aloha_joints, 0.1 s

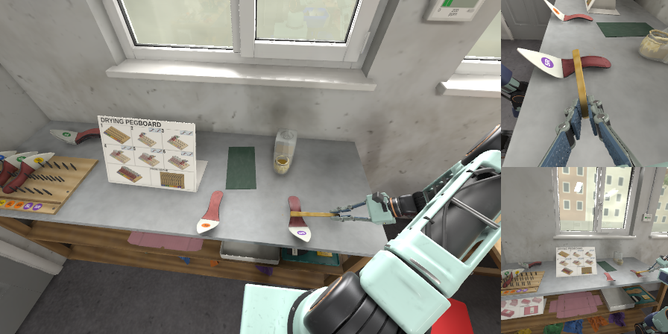R joints 47 64 1 94 42 65 -1, 412 -150 45, 12 76 -64, 96 8 28, 13. Torso joints 410. Base. Head 6 49. Camera -4 142 763, 66 7 -75, 10 -99 0
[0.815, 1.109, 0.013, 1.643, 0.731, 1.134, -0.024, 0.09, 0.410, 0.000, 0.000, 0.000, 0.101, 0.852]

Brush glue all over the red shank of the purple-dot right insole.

[0.659, 1.169, -0.042, 1.401, 0.678, 1.284, 0.306, 0.07, 0.410, 0.000, 0.000, 0.000, 0.098, 0.850]
